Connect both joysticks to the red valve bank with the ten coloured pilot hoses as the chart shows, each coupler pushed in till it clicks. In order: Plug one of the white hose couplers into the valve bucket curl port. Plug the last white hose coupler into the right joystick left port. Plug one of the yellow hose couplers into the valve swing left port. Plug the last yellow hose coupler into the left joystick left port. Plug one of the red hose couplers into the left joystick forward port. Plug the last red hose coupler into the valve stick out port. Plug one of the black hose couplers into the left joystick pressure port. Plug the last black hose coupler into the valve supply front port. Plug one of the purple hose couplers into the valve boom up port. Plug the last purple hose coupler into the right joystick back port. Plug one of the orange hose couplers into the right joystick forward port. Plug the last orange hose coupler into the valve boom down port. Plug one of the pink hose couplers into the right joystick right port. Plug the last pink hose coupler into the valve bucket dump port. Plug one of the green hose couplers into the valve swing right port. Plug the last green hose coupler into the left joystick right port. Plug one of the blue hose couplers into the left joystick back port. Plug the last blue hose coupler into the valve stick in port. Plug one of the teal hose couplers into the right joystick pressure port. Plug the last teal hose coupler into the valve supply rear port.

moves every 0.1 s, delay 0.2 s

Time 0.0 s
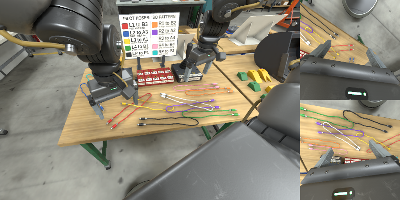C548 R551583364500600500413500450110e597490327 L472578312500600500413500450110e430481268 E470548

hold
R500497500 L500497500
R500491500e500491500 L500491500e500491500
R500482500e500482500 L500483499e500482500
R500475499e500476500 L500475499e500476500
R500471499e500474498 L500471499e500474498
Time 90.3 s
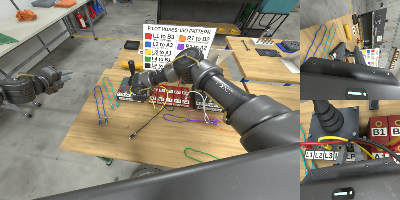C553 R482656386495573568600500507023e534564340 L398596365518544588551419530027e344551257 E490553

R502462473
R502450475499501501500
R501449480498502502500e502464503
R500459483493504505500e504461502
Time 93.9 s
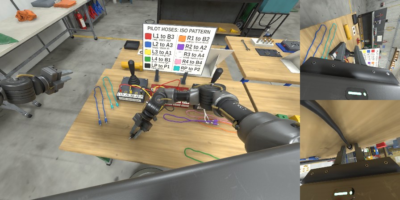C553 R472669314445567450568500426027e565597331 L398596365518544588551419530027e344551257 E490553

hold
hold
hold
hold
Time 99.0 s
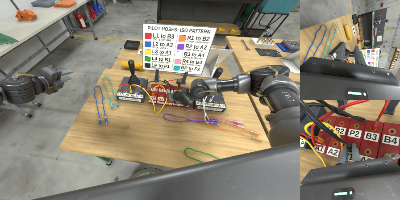C553 R531655379480574564596500530013e605573330 L398596365518544588551419530027e344551257 E490553

hold
R500500500500500500500
hold
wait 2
R500500500500500500510
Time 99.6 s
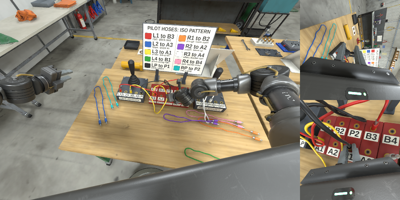C553 R531655379480574564596500530013e605574330 L398596365518544588551419530027e344551257 E490553

hold
hold
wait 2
R501496496
R503491490499500500504
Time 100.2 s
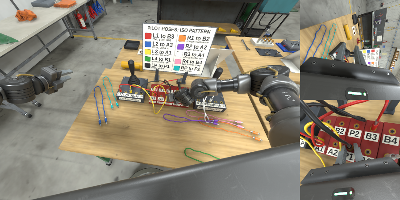C553 R531655379480574564596500530023e605574330 L398596365518544588551419530027e344551257 E490553

R506477481
R508464475
R507452477500500501500
R504448484500501503500e504464504
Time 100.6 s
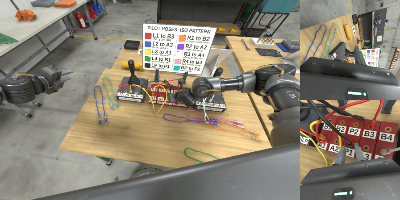C553 R533649374480574564596500530027e607572329 L398596365518544588551419530027e344551256 E490553

R499453497498505509500e504468502
R495462510497509516500
R494466522495514526500
R498464531495517534500
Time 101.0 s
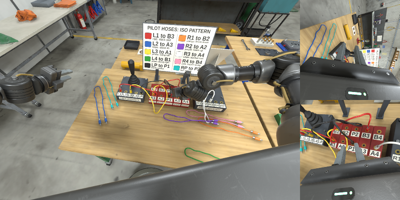C553 R534631370476573564596508526027e611560330 L398596365518544588551419530027e344551257 E490553

R507455537496519539500
R516447540498519540500
R523445536500516536500
R526448529502513531500
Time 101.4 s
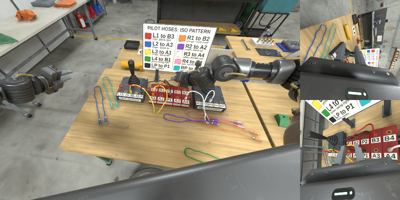C553 R534616382461564566586550503027e621559323 L398596365518544588551419530027e344551256 E490553

R522460519502509522500
R515473511502505514500e513493486
R508485505501502507500e508495492
hold
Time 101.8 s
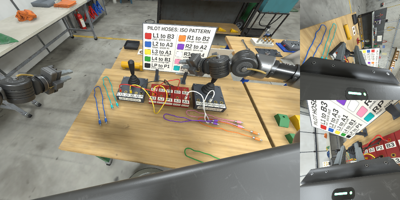C553 R542598392451547574562578491027e632558312 L398596365518544588551419530027e344551257 E490553

hold
hold
hold
B500500499
B500500494
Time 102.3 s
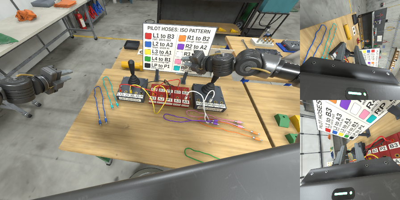C553 R544596393450544575558581491027e634557310 L398596365518544588551419530027e344551256 E490553

B500500485
B500500475
R502500500 L502499501 B500500466
R503500500 B500500458
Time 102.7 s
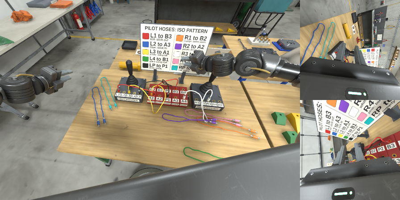C553 R544596393451544575558581491027e635557310 L398596365519544588551419530027e344551257 E490553

B500500451
L501500500 B500500444
R501500500 B500500437
B500500431
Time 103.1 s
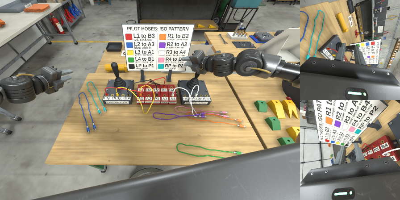C553 R544596393451544575558581491027e632557313 L398596365518544588551419530027e343551253 E490553

L501500500 B500500425
B500500422
R501500499 B500500418
B500500417
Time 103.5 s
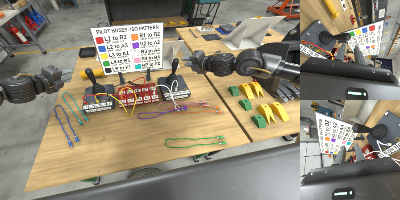C553 R544596393451544575558581491027e635557310 L398596366519544588551419530027e344551257 E490553

B500500416
L501499500 B500500416
B500500418
L500499500500501500500 B500500418
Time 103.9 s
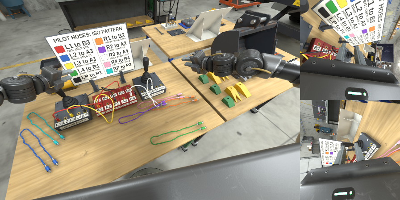C553 R545596393451544575558581491027e632557314 L398596366518544588551419530027e343551252 E490553

B500500421
B500500426
L500500499 B500500432
B500500437
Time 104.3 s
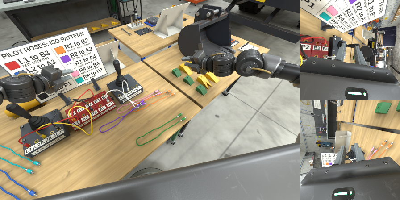C553 R544596393451544575558581491027e632557313 L398596366519544588551419529027e343551253 E490553

R499499500 B500500444
L499500499 B500500451
R499499500 B500500459
B500500466
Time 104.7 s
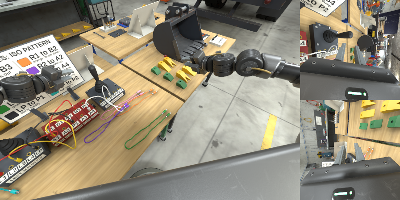C553 R544596393450544575558581491027e633557312 L398596366519544588551419529027e343551254 E490553

R498500500 L499500499500499500500 B500500476
B500500485
R498500500 L498500499
L498500499
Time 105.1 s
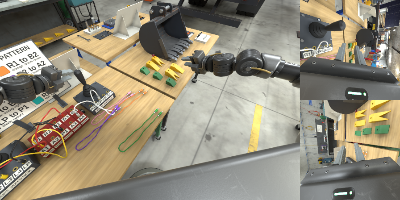C553 R544596393450544575558581491027e634557311 L398596365518544588551419530027e343551256 E490553

hold
hold
R500500500
hold
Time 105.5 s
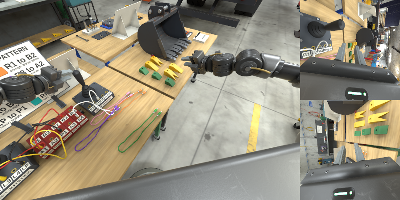C553 R544596393451544575558581491027e634557310 L398596365518544588551419530027e344551257 E490553

hold
E503500
E519500
E549500
E582500
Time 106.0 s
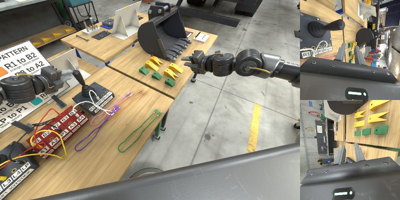C553 R544596393451544575558581491027e634557310 L398596365519544588551419530027e344551257 E490553

E606500
E610500
E595500
E562500
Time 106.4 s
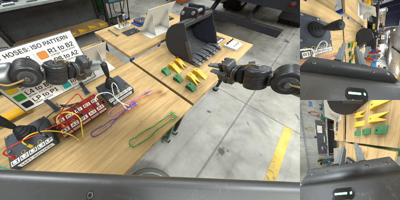C553 R586596374473544586554581475027e650557270 L438596388542544579557419515027e356551298 E506553

hold
hold
hold
hold
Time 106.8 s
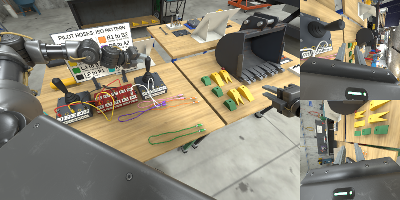C553 R627596339502544590543581459027e654557219 L491596399565544562559419495027e385551340 E524553

hold
hold
L504500498496499498500
L509501496491497496500
L518502492482494493500
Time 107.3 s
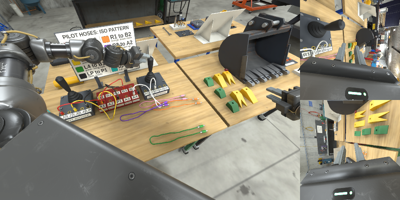C553 R628596337503544590542581459027e654557217 L493596399566544561559419495027e386551342 E525553

L526505488474490490500
L533510483466487486500
L536517479461484485500
L534527475458481486500e536500519
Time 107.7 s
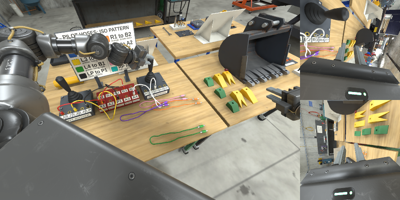C553 R628596337503544590542581459027e654557217 L501597396566552554548415522027e392549346 E525553

L532535472458480487500
L529544470459478488500
L527550469459478489500
L524555468460478491500
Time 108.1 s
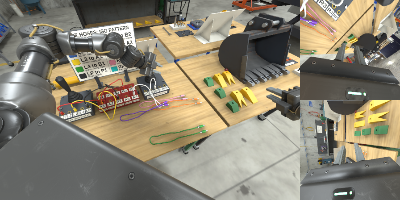C553 R628596337503544590542581459027e654557217 L514608386566565539521435573027e405550352 E525553

L521560468461478492500e524535503
L516563472467481494500e521539499
L511565478475486497500e517540496
L506562486485492498500e513538494
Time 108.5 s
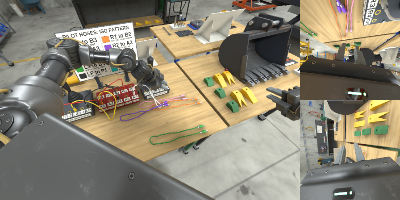C553 R628596337503544590542581459027e654557217 L523630374565573521489481598027e416562355 E525553

L503556493493495499500
L500540498
L499526499
L499512500
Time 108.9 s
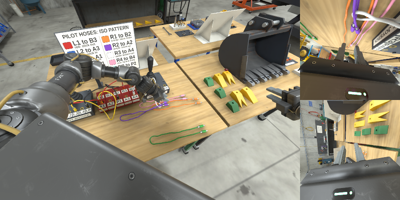C553 R628596337503544590542581459027e654557217 L526653369565575514478500598027e422576353 E525553

hold
hold
hold
hold
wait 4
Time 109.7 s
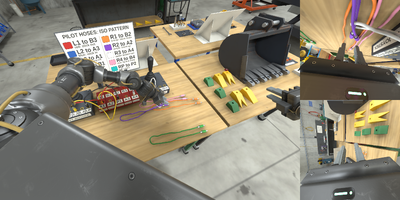C553 R628596337503544590542581459027e654557217 L526658369565574515478500598027e423581352 E525553

L508504502499499503486
L517509505498497506500
L524512506498496508500
L523514505498496509500
L515516503
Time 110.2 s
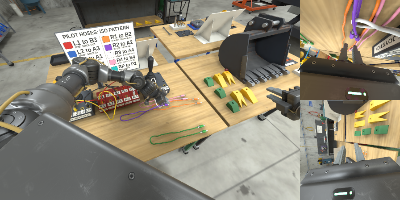C553 R628595337503544590542581459027e654557217 L529659370562577515476500597016e428581353 E525553

L505518501
L498517500
L497512499
L498506499
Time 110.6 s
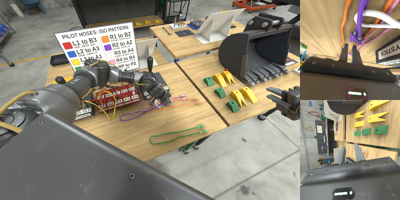C553 R628596337503544590542581459027e653557217 L534666372556582515473500596013e438583353 E525553

hold
L501500495e502497501
L502500490e502498501
L503500487
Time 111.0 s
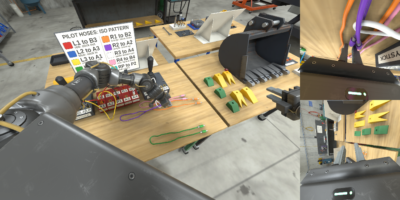C553 R628596337503544590542581459027e654557217 L534669371556582516473500596013e439585352 E525553

L503499488
L502497492
L501495497
L500488501
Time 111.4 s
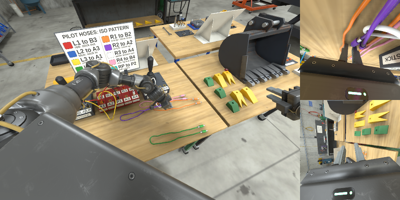C553 R628596337503544590542581459027e654557217 L535669367556582516473500596013e439585352 E525553

L498480501500501500514
L492478500500505497500
L484483498501510494500
L478486499502513492500
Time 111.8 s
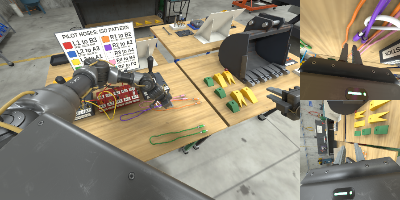C553 R628596337503544590542581459027e654557217 L535663367556581515474500597014e438583353 E525553

L478487499502513491500
L485491500501509494500
L494496500500504497500
hold
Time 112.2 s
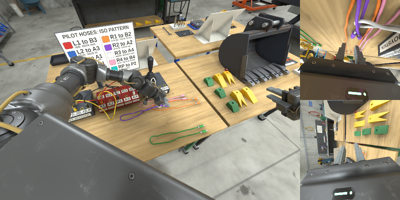C553 R628596337503544590542581459027e654557217 L527658366566575507489500599027e426580353 E525553

hold
hold
hold
L506507501499501502491
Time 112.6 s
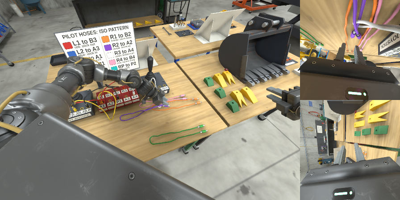C553 R628596337503544590542581459027e653557217 L526657366567574506491500600027e423580353 E525553

L513513503499501504500
L518516504500501505500
L516515504500501505500
L509516502500501504500
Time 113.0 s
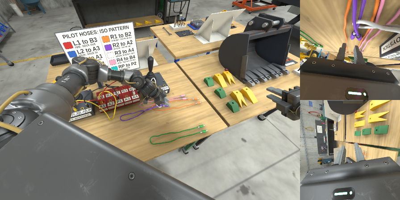C553 R628596337503544590542581459027e654557217 L530660367565576505492501600018e428581353 E525553

L502515501e512504499
L498513500
L498509500
L498507499
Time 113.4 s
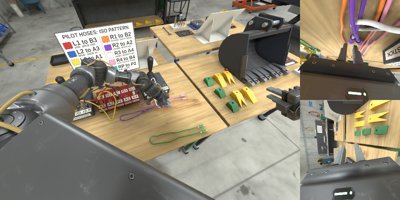C553 R628596337503544590542581459027e654557217 L533667368561579504493500600018e435583353 E525553

L499505500500500500510
L496503500
L493503500500500500516
L491502500
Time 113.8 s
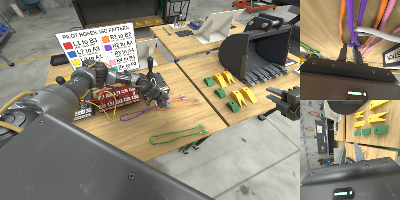C553 R628596337503544590542581459027e654557217 L532669368562579504493500600018e436584353 E525553

L490502500
L490501500
L491500499
L493500499
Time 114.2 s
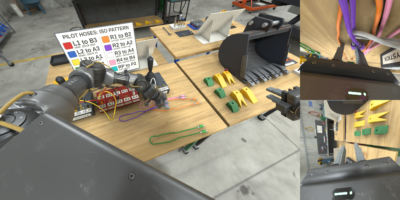C553 R628596337503544590542581459027e654557217 L529669368562579504493500600034e433584352 E525553

L495501500
hold
hold
hold
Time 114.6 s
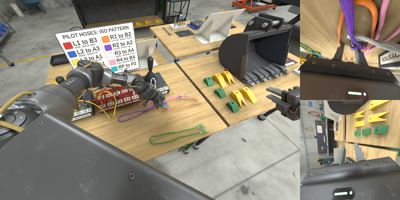C553 R628596337503544590542581459027e654557217 L527669367562579504493500600034e431584352 E525553

hold
L498500500500500500485
L497500500
L496500499
L496500499
L496500499
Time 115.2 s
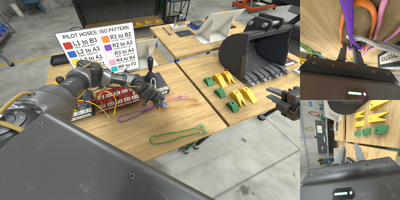C553 R628596337503544590542581459027e654557217 L526669367562579504493500600019e430584352 E525553

L496501499
hold
hold
hold
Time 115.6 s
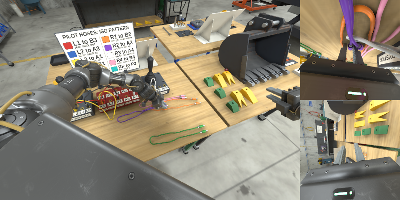C553 R628596337503544590542581459027e654557217 L525669367562578504494500600019e428584352 E525553

hold
L496497500
L494494500
L495496501
L498501500
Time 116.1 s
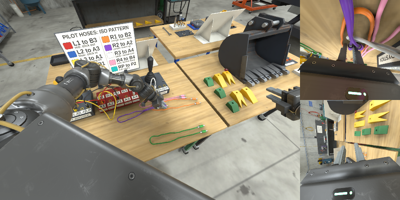C553 R628596337503544590542581459027e654557217 L524669367562579504493500600019e428584352 E525553

hold
hold
hold
L500500500500500500481
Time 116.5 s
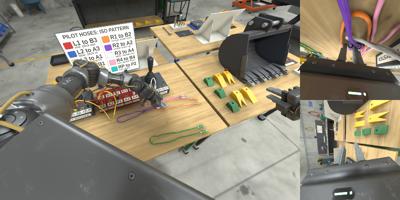C553 R628596337503544590542581459027e654557217 L523669367562579504494500600019e427584352 E525553

hold
hold
hold
hold
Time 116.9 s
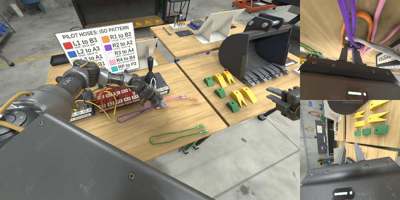C553 R628596337503544590542581459027e654557217 L523669367562579504493500600014e427584352 E525553

hold
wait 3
L503493498500503500500
L507487495500506500500
L515482490500511500500
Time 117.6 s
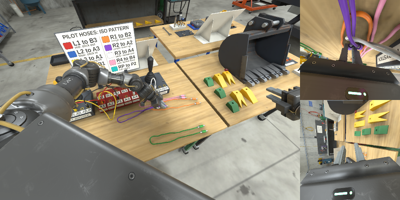C553 R628596337503544590542581459027e654557217 L523669367562579504493500600013e427584352 E525553

L522484485500515500500e523485508
L530486480500519500500
L535488477500520500500
L538490475500519501500
